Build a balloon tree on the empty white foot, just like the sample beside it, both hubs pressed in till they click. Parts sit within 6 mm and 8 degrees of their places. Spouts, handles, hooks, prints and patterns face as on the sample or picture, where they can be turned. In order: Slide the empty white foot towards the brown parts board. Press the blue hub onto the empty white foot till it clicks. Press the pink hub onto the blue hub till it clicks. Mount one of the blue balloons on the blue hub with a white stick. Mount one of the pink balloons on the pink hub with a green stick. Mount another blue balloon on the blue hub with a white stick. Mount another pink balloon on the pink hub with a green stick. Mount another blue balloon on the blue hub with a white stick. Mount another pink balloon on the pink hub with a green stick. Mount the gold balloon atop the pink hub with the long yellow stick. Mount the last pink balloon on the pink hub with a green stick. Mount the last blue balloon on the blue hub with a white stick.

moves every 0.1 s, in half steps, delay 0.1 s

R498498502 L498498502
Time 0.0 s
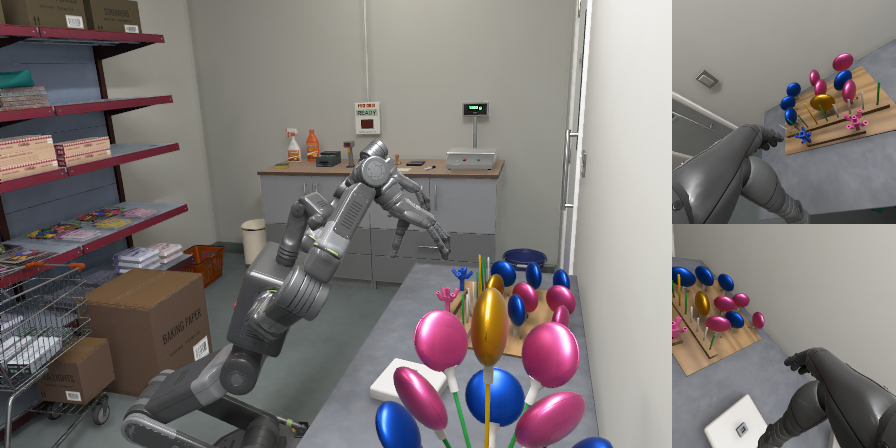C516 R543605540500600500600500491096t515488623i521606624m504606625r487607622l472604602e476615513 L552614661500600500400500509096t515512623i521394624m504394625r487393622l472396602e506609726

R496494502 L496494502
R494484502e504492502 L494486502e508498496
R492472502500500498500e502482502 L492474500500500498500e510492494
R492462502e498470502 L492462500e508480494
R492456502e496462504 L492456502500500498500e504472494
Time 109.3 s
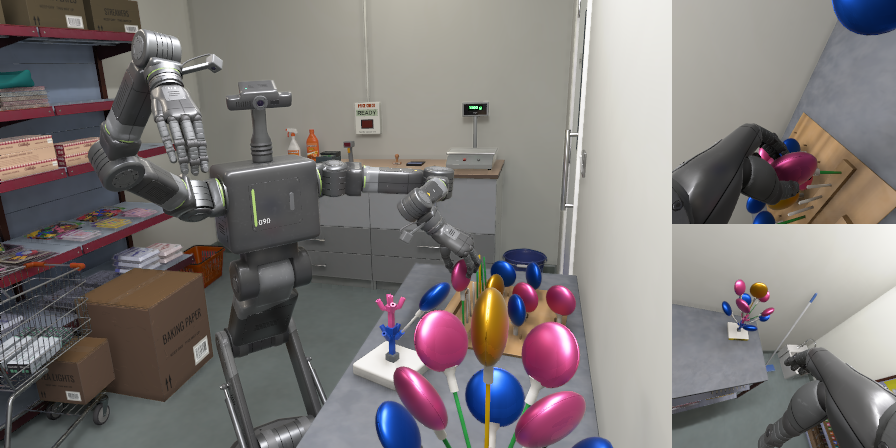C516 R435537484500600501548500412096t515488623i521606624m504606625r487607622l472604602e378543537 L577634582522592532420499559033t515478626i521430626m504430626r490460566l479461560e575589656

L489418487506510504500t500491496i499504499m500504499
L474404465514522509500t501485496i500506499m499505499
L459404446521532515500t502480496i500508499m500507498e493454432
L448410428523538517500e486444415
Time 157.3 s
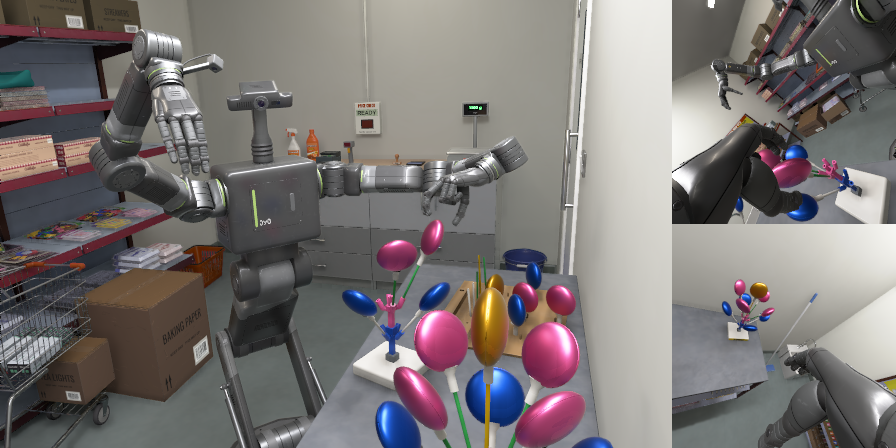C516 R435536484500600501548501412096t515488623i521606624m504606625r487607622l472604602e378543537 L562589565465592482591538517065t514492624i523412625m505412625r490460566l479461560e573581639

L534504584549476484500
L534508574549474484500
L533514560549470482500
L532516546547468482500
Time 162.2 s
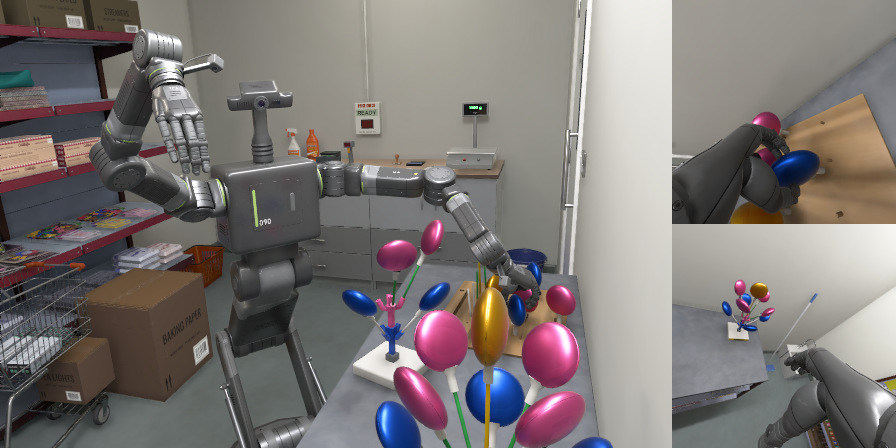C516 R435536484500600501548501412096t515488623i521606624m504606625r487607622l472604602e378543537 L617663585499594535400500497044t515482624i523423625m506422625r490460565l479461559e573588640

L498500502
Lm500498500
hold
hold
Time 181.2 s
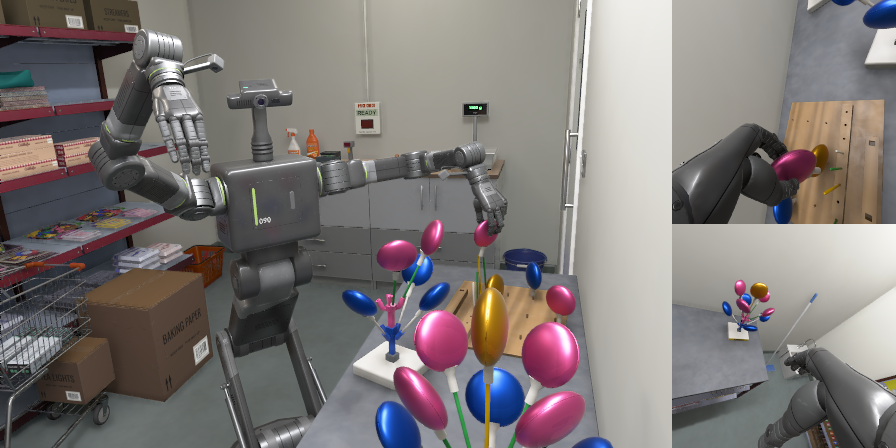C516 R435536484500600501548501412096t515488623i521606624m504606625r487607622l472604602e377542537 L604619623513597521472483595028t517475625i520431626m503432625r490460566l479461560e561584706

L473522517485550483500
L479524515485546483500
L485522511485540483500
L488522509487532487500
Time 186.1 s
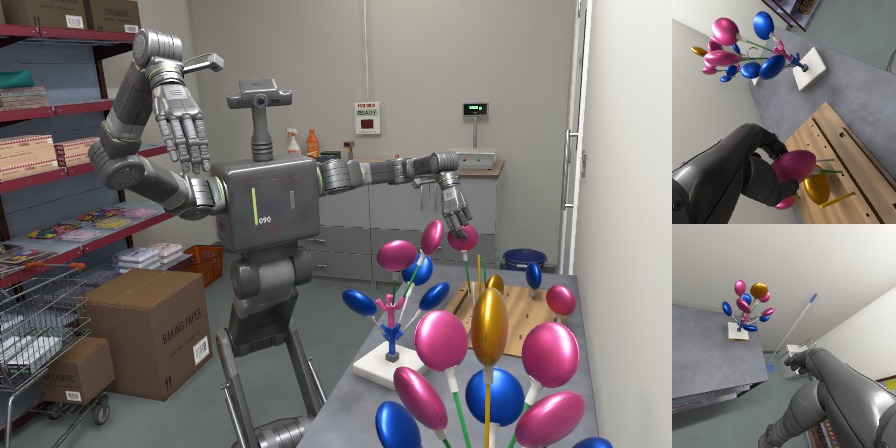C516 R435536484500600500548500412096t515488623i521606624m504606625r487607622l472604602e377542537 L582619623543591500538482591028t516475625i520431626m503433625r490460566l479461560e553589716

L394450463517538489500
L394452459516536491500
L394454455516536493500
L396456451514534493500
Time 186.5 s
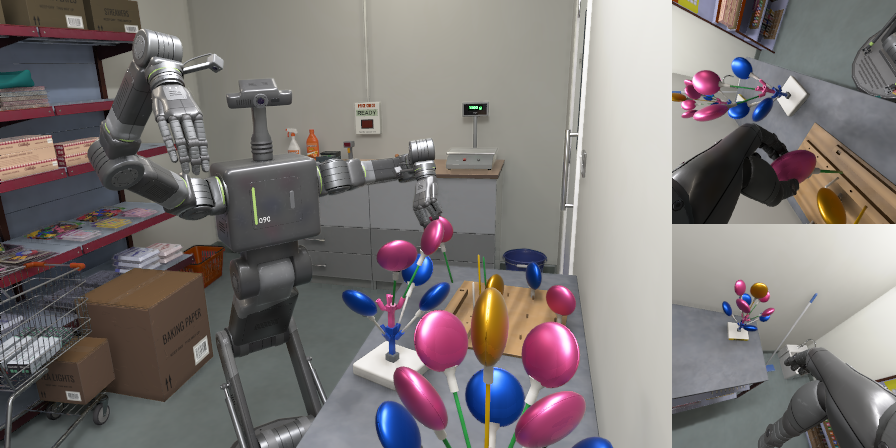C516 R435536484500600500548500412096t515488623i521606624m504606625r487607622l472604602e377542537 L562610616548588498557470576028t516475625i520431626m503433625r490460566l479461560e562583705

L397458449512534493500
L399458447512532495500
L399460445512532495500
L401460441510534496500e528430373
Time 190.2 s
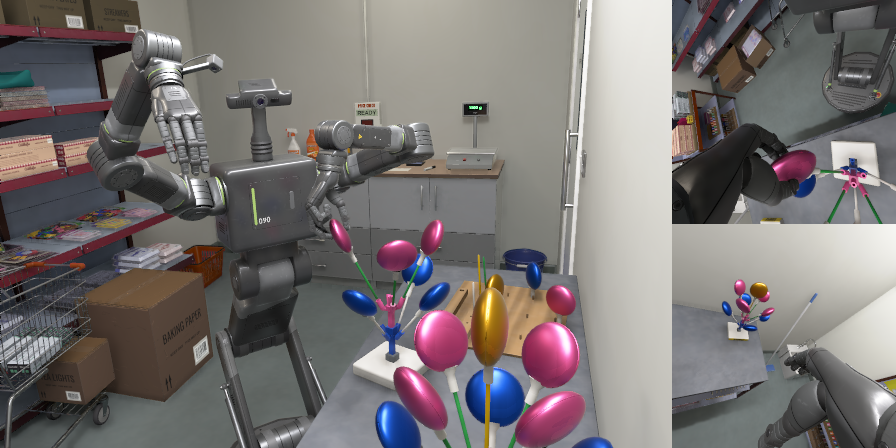C516 R435537483500600501548501412096t515488623i521606624m504606625r487607622l472604602e377542537 L496591548544586476589455501028t516475625i520431626m503433625r490460566l479461560e551551609

hold
L502500502
L502502502
L504504502
L504504504
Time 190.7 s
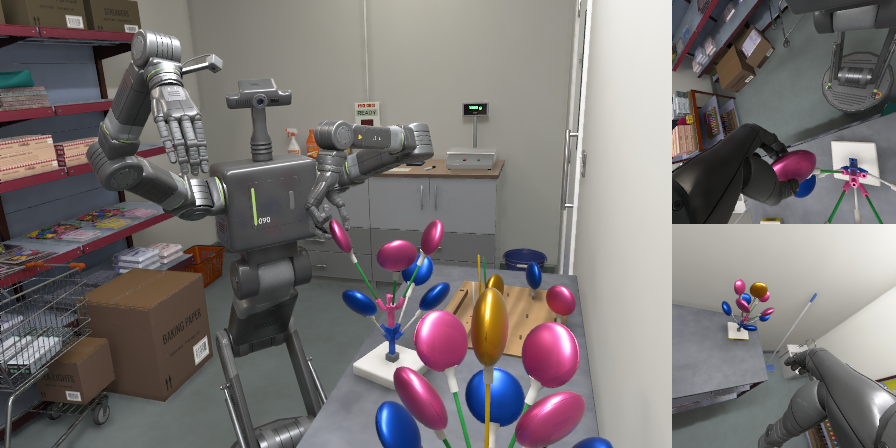C516 R434537483500600501548501412096t515488623i521606624m504606625r487607622l472604602e377542537 L496591548544586476589455501028t516475625i520431626m503433625r490460566l479461560e551551609

L504506504
L504508504
L504510502502500498500
L506512502
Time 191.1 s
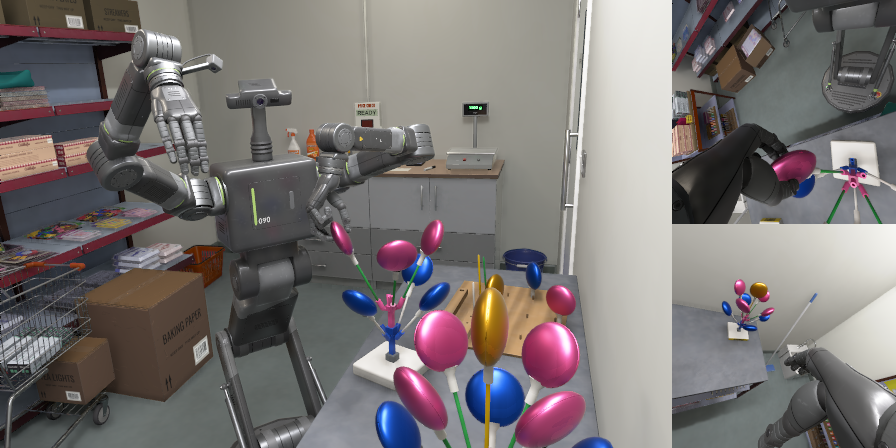C516 R434537483500600501548501412096t515488623i521606624m504606625r487607622l472604602e377542537 L497593548544586476589455501028t516475625i520431626m503433625r490460566l479461560e551552609

L506514502
L508514504
L510514504e504502504
L512514503
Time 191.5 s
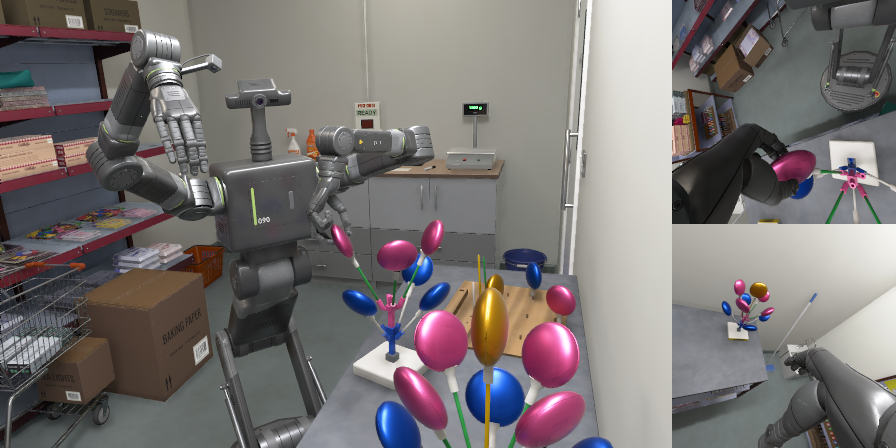C516 R434537483500600501548500412096t515488623i521606624m504606625r487607622l472604602e377542537 L497595548545586476589454501028t516475625i520431626m503433625r490460566l479461560e552553609

L512514503
L510514504
L508512504
L508510504
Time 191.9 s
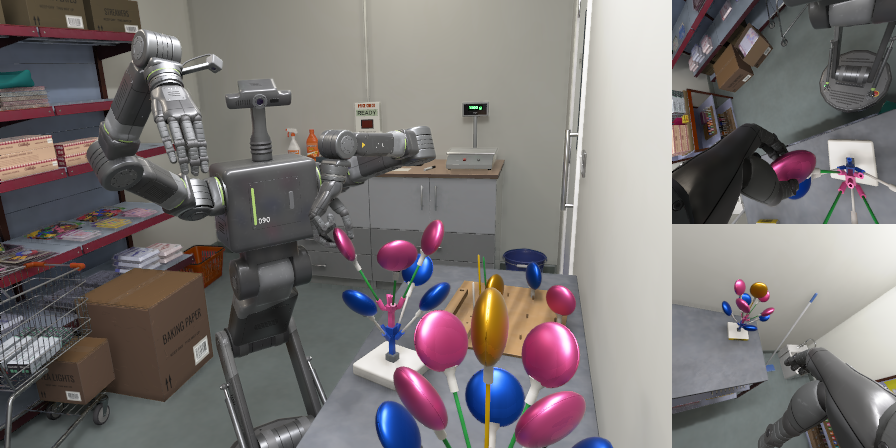C516 R434537484500600501548501412096t515488623i521606624m504606625r487607622l472604602e377542537 L498597548545586476589454501028t515475625i520431626m503433625r490460566l479461560e553553610

L502498502
hold
hold
hold
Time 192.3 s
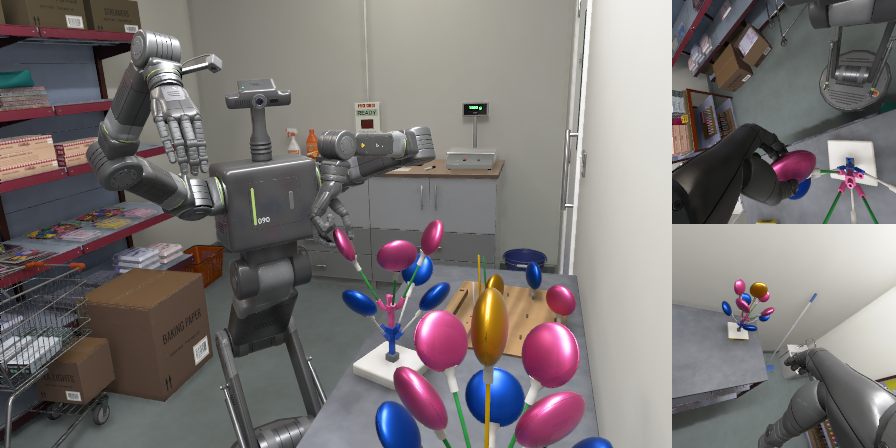C516 R434537483500600501548501412096t515488623i521606624m504606625r487607622l472604602e377542537 L498597548545586476589454500028t516475625i520431626m503433625r490460566l479461560e552553610

hold
hold
L502498504t500499500i501500500m500499501
L502496504t499500500i500501500m500501500
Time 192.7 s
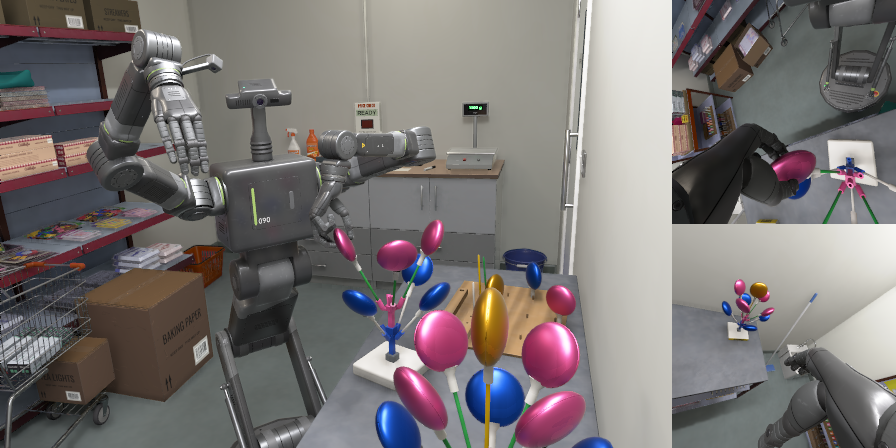C516 R434537483500600501548500412096t515488623i521606624m504606625r487607622l472604602e377542537 L498597548545586476589454501028t516475625i520431626m503433625r490460566l479461560e552553609

Lt500501500i500499500m500499500
L500494502t500501500i499499500
L494484504t500501500i499498500m500498500
L486470507t500502500i499497500m500497500
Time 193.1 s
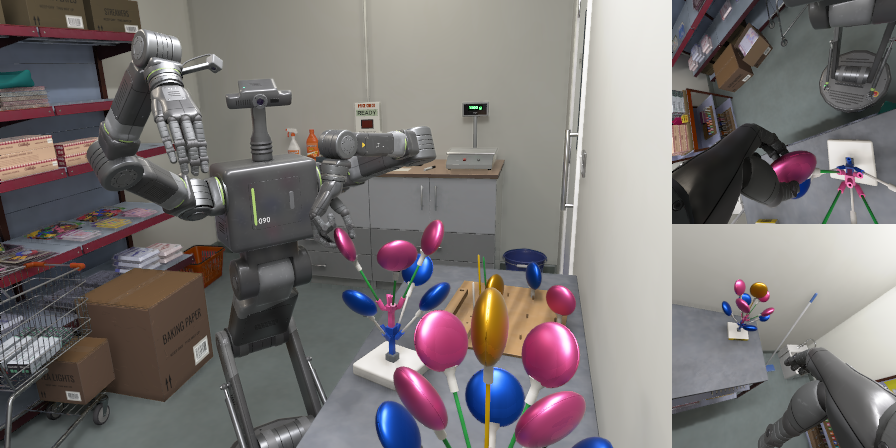C516 R435537483500600501548501412096t515488623i521606624m504606625r487607622l472604602e377542537 L498596548545586477589454501033t516478626i520429626m503431625r490460566l479461560e552553609

L477450517t500508499i501493500m501491500
L475438529t500512499i502488499m502486500
L493446558t500514499i503485499m502483500
L518470585t500511499e535482554
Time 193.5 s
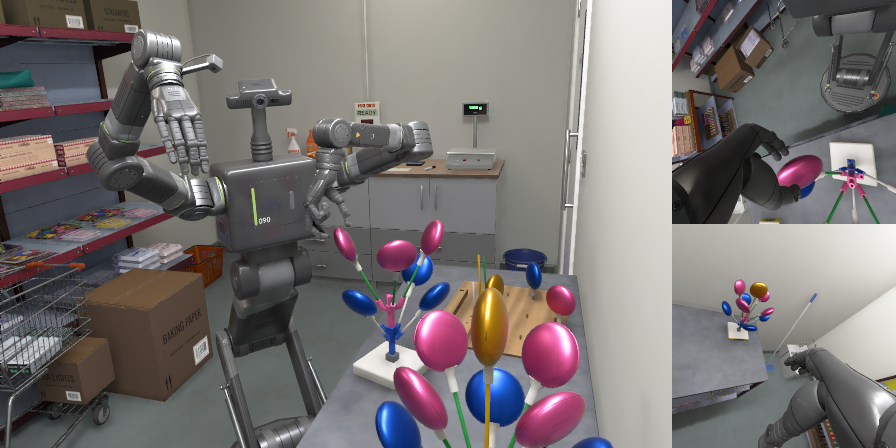C516 R434537483500600501548501412096t515488623i521606624m504606625r487607622l472604602e377542537 L494587551545586476589454501054t515487625i521419626m505419625r490460566l479461560e551548611

L547496600502492500500i502494500m501495500e556496577
L565516597504482498500
L568526581506464496500
L563530567506452494500
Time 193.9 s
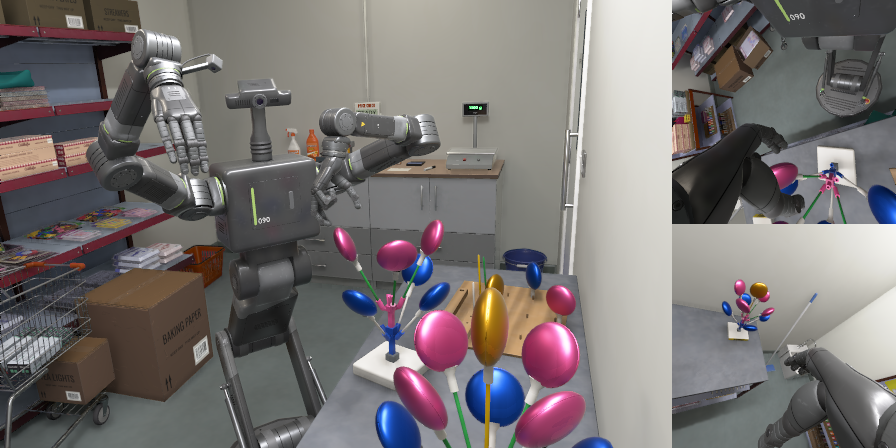C516 R435536484500600501548501412096t515488623i521606624m504606625r487607622l472604602e377542537 L503587569548586481588453507070t515496624i524410625m506411625r490460566l479461560e561548626

L563532557506444492500
L569534555504442490500e529506567
L575536554502442490500
L581540554500442490500
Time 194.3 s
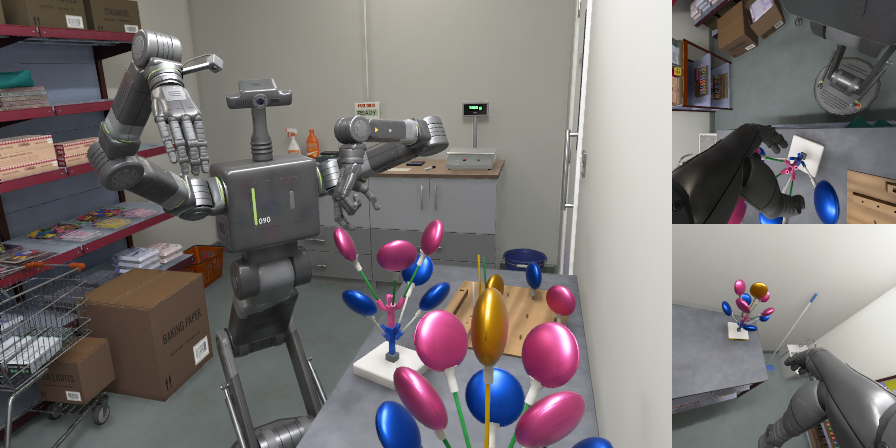C516 R434537483500600501548501412096t515488623i521606624m504606625r487607622l472604602e377542537 L514592580555584500579448532070t515496624i524410626m506411625r490460566l479461560e565550635

L587546554498442492500
L593548552496442492500
L595550549494444492500
L596550547492444490500e516542587
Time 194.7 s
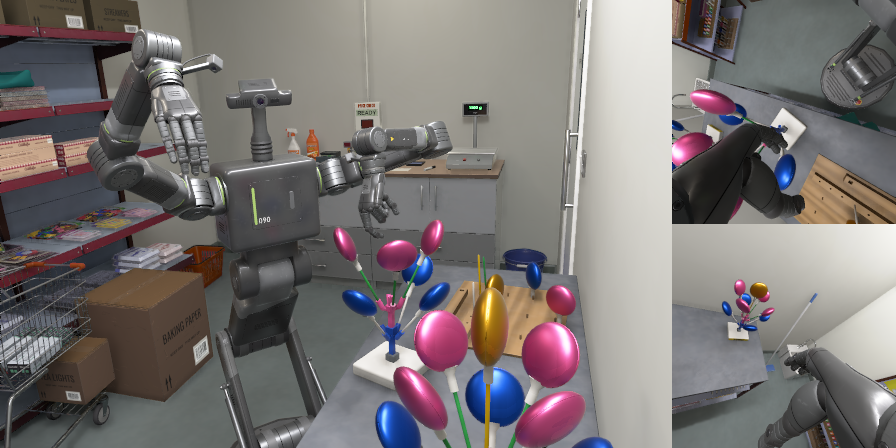C516 R435537484500600501548501412096t515488623i521606624m504606625r487607622l472604602e377542537 L533602592555581523554445564070t515496624i524410626m506411625r490460566l479461560e572558654

L598550545490446490500
L600550541488448491500
L600552539488448491500
L602554537488448491500
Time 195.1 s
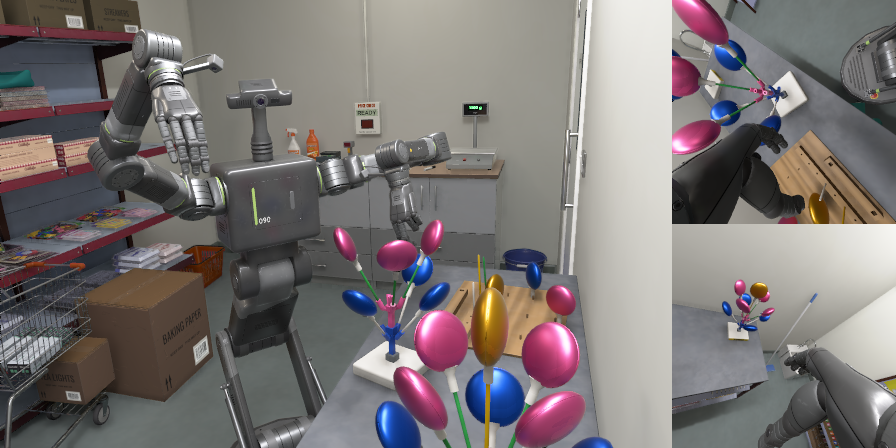C516 R435536484500600501548501412096t515488623i521606624m504606625r487607622l472604602e377542537 L553613601548580536524448582070t515496624i524410626m506411625r490460566l479461560e574568672

L602554535486448491500
L602554533482448491500
L602552529480450491500
L603552527477450489500
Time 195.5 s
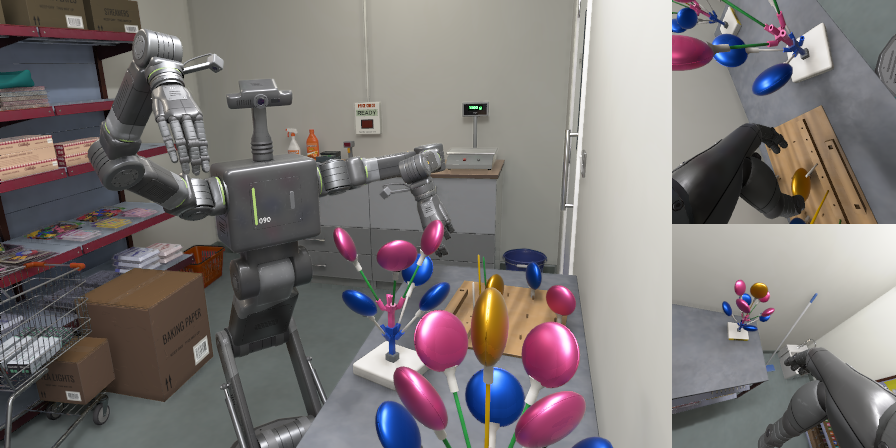C516 R435536484500600501548500412096t515488623i521606624m504606625r487607622l472604602e377542537 L572624608538582544490457590071t515496624i524410626m506411625r490460566l479461560e572576685

L599552525477450489500
L597552523473448489500
L589548520471448489500
L583546518471450489500
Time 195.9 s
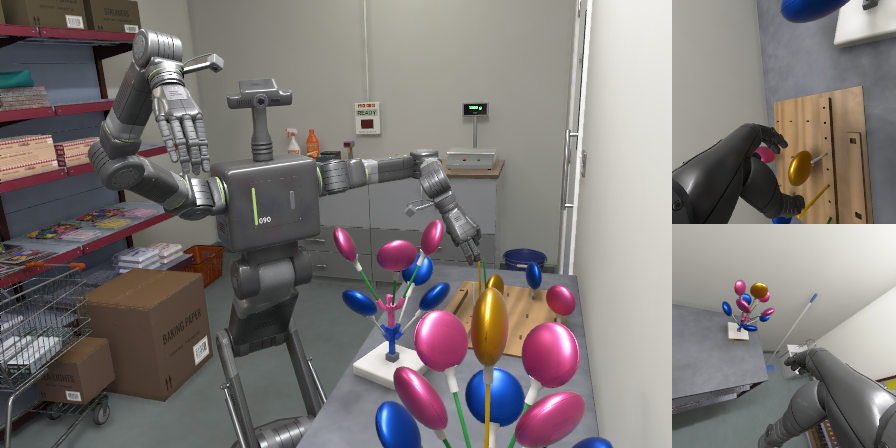C516 R435536484500600501548500412096t515488623i521606624m504606625r487607622l472604602e377542537 L589633613529586543461470587071t515496624i524410626m506411625r490460566l479461560e570580691

L573540514471452489500
L563536513469456489500
L549530510472462491500
L538526508478470491500
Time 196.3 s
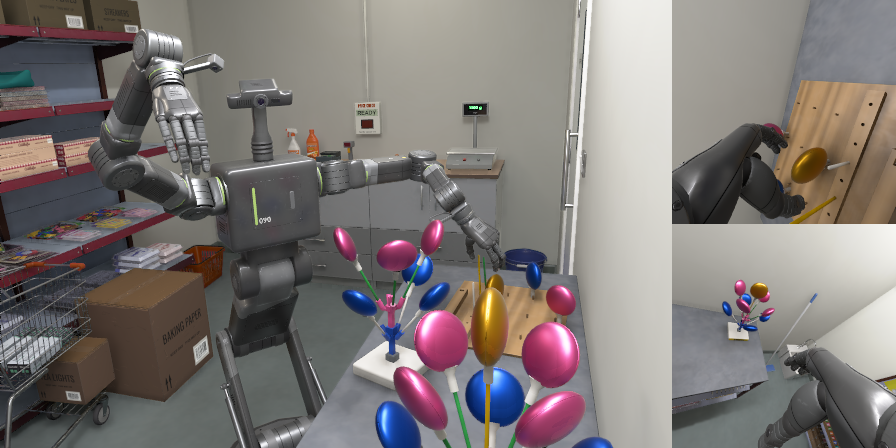C516 R435536484500600501548500412096t515488623i521606624m504606625r487607622l472604602e377542537 L605643616522592533431491572071t515496624i524410626m506411625r490460566l479461560e568582695

L524524505486480495500
L514520503492490496500
L504512502496496498500
hold
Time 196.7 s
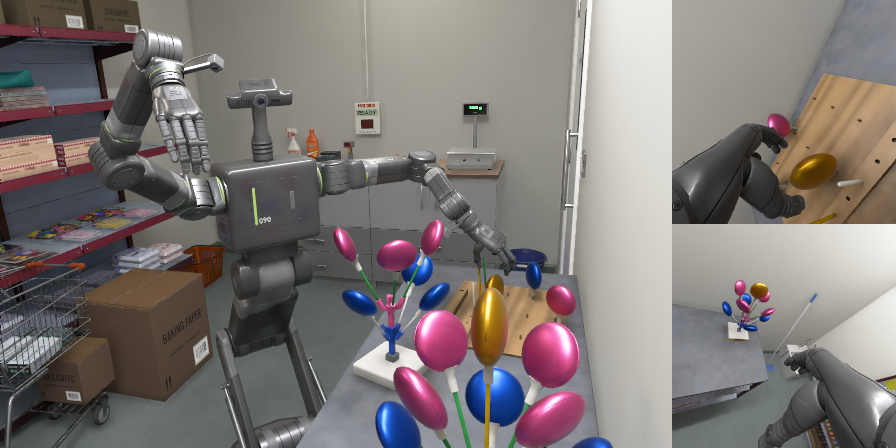C516 R435536484500600501548500412096t515488623i521606624m504606625r487607622l472604602e377542537 L610648617521594527422499563071t515496624i524410626m506411625r490460566l479461560e568582695

L498498500
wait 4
L496498496
hold
hold
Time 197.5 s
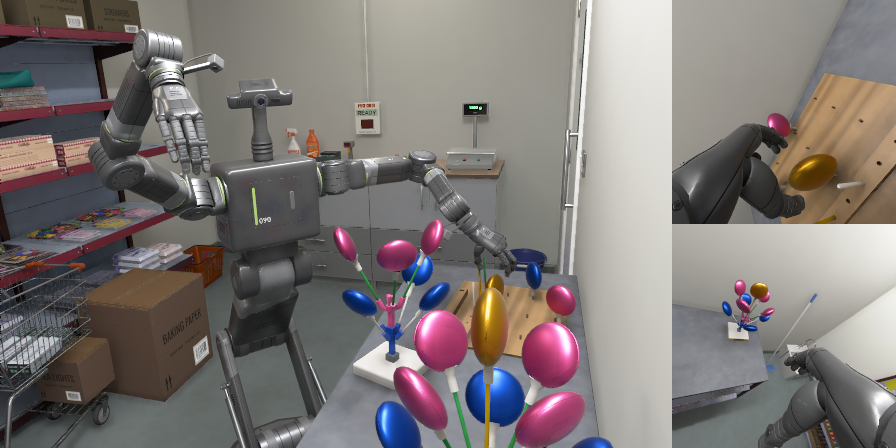C516 R435536484500600501548500412096t515488623i521606624m504606625r487607622l472604602e377542537 L609648617521594526422500563071t515496624i524410626m506411625r490460566l479461560e568582695

hold
L498508502t500493501i500504500m500504500
L500520504t500492501m500505500
L502536506i500504500m500505500
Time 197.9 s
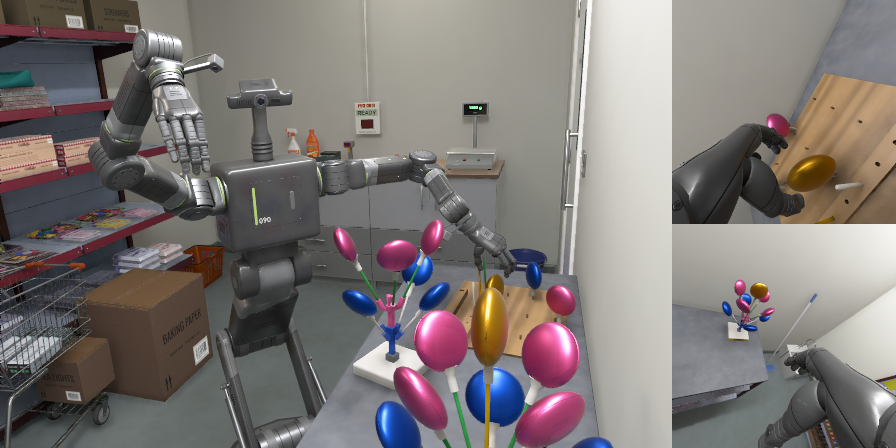C516 R435536484500600501548500412096t515488623i521606624m504606625r487607622l472604602e377542537 L609650617521594527422500563062t516491625i524413626m506414625r490460566l479461560e568582695

L504544506i500505500m500505500
L504546508
L504538506t500495499i500502500r500500499
L502526504t499501500i500501500r499500500
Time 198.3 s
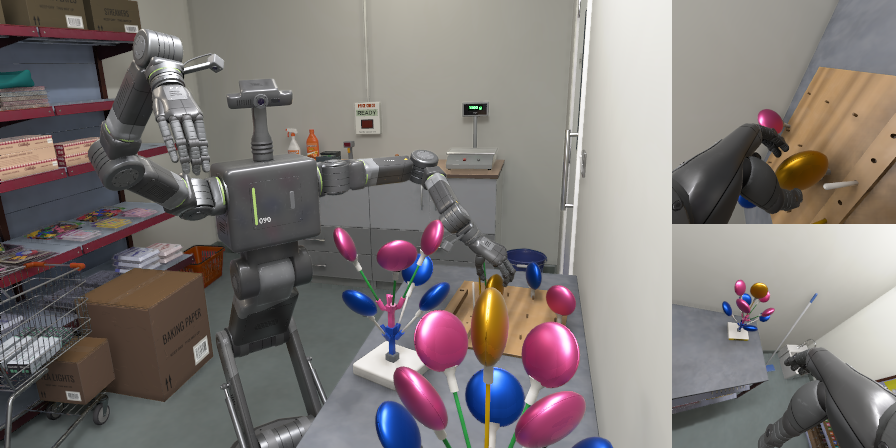C516 R435536484500600501548500412096t515488623i521606624m504606625r487607622l472604602e377542537 L611659618521594527422500563054t516487625i524418626m506419625r490460566l479461560e569583693

L500514502t500495499i500504499m500503499r500500499
L498506502t500502500i500501500m501500500r500500501
hold
L498498500
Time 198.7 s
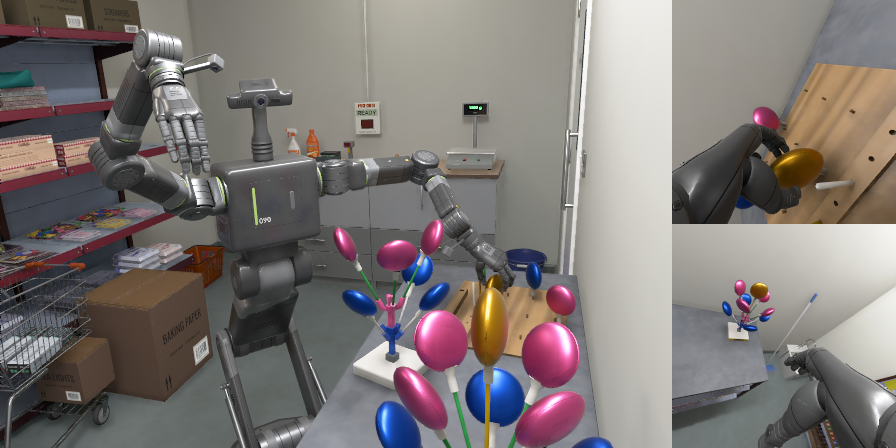C516 R435536484500600501548500412096t515488623i521606624m504606625r487607622l472604602e377542537 L611661618521594526422500563051t515486624i524420625m506420625r490460566l479461560e569583692

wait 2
Lt501488500i497508500m497507500
hold
Li498508500m498507500
Lt501495500i500505500m500505500
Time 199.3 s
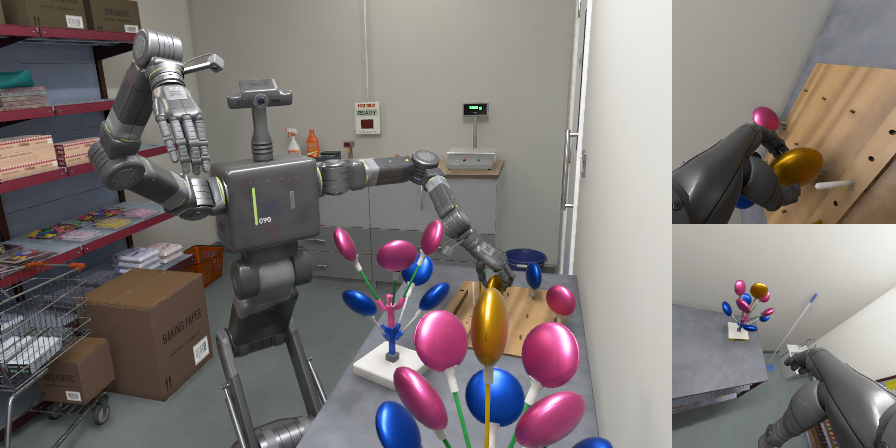C516 R435536484500600501548500412096t515488623i521606624m504606625r487607622l472604602e377542537 L611661618521594526422500563039t516479625i521425626m504425625r490460566l479461560e569583692

Lt501493499i500507499m500506499
Lt501490498m500507499
Lt501488498m500508499
Lt501486498
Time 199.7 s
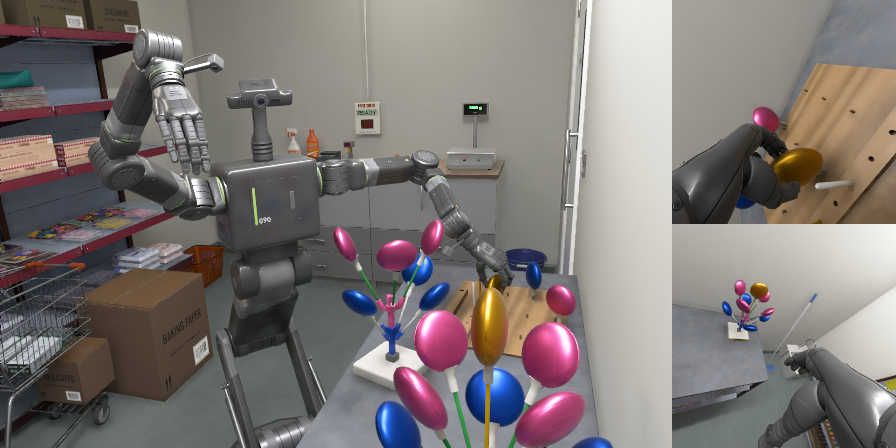C516 R435536484500600501548500412096t515488623i521606624m504606625r487607622l472604602e377542537 L611661618521594526422500563035t517478625i521427626m504428626r490460566l479461560e569583692

Lt500485498m501507498
Lt500484497m501506497
hold
hold
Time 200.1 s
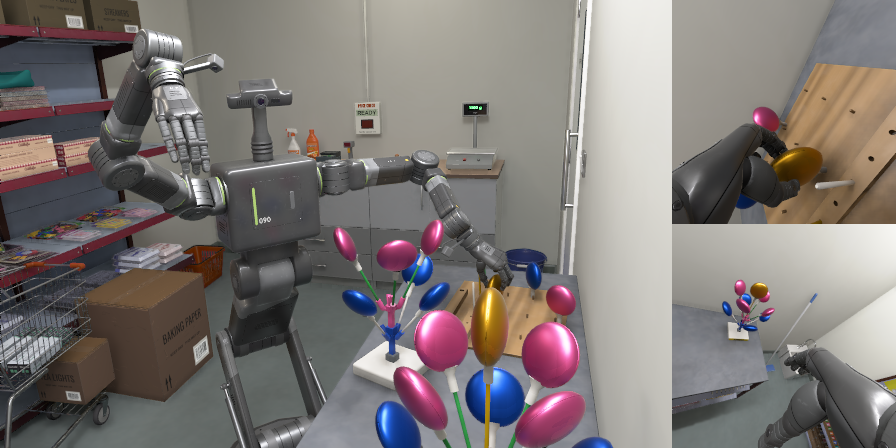C516 R435536484500600501548500412096t515488623i521606624m504606625r487607622l472604602e377542537 L611661618521594526422500563033t517476625i521427626m504429625r490460566l479461560e569583692

L498482500
L498464500
L496436502500494500500
L494416506502488500500
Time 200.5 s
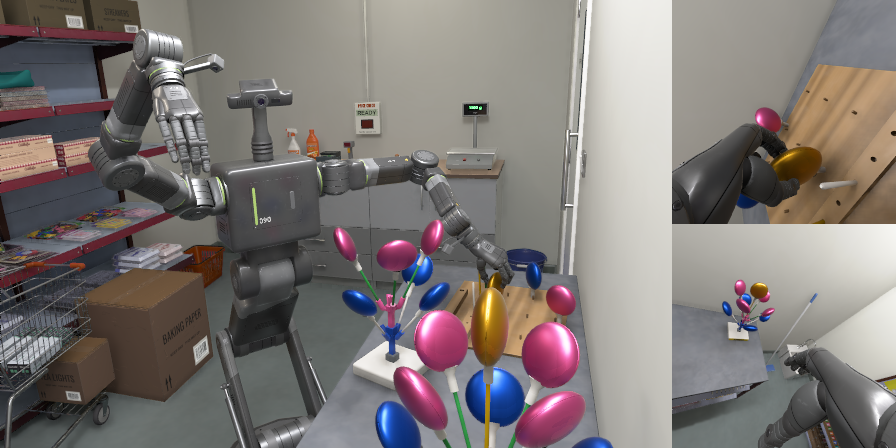C516 R435536484500600501548501412096t515488623i521606624m504606625r487607622l472604602e377542537 L611657618521594526422500563032t517475625i521427626m505429625r490460566l479461560e568582694

L493396512502480500500
L489388519502476500500
L483384529502474500500
L482382535502472500500
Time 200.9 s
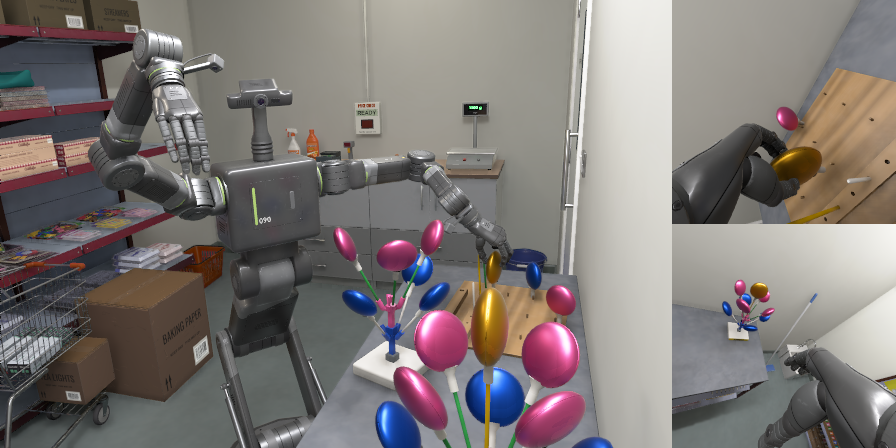C516 R435536484500600501548500412096t515488623i521606624m504606625r487607622l472604602e377542537 L609637621518594530414500552032t517475625i521427626m505429625r490460566l479461560e567582698

L478390541502470498500
L476398545502468496500
L474424547502474498500
L476450543500484498500
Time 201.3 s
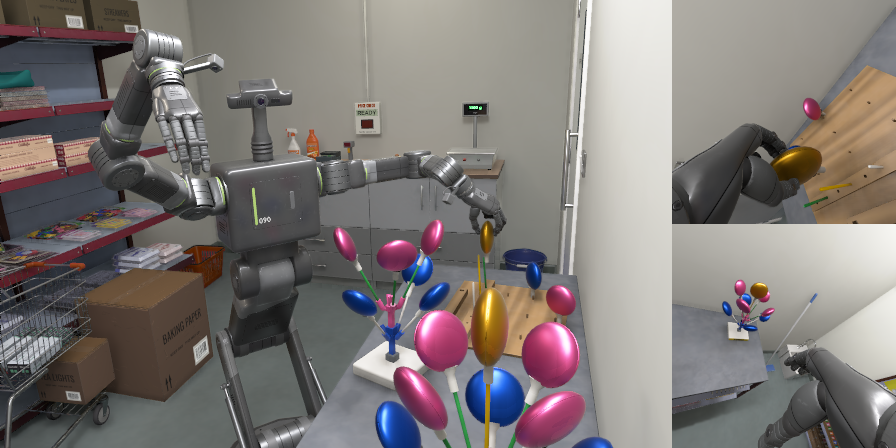C516 R435536484500600501548500412096t515488623i521606624m504606625r487607622l472604602e377542537 L605617629513593533406501534032t517475625i521427626m505429625r490460566l479461560e565581700

L483486529500492500500
L491510514
L496516502
L500506498502500500500
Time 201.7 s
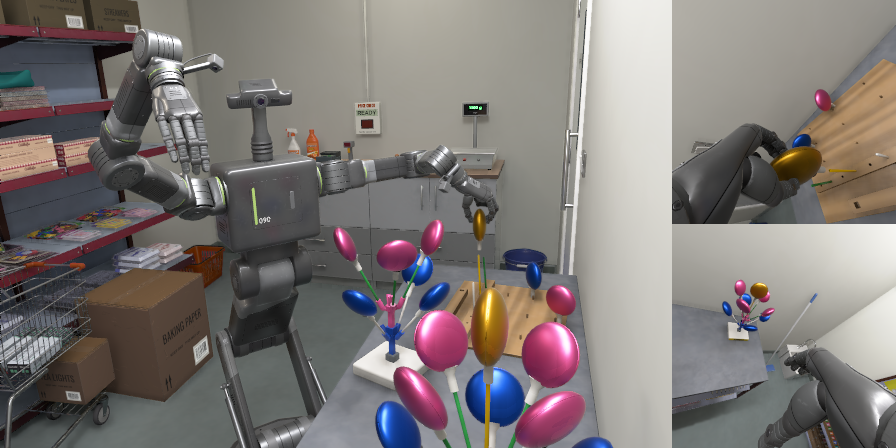C516 R435536484500600500548500412096t515488623i521606624m504606625r487607622l472604602e377542537 L602615634511594534404501529032t517475625i521427626m505429625r490460566l479461560e564582703

L500498498
hold
L498498500
L496500498
